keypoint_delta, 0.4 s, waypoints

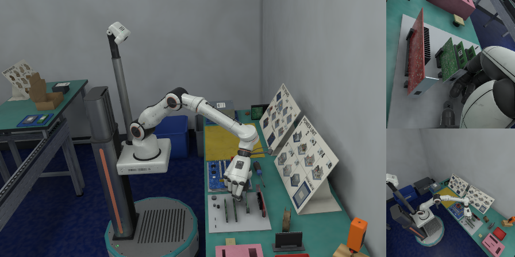R 137 1047 1285, -2 100 -3, -48 -3 -87, 11, tips 24 44 154, 25 89 157, 9 62 105, -14 57 94, -30 55 85. Base. Camera 1048, -4 46 89, 100 9 0

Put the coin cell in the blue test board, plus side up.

R500505500498500497503501504t500500499i500499500m500500501r499500500l500500500 B500500500
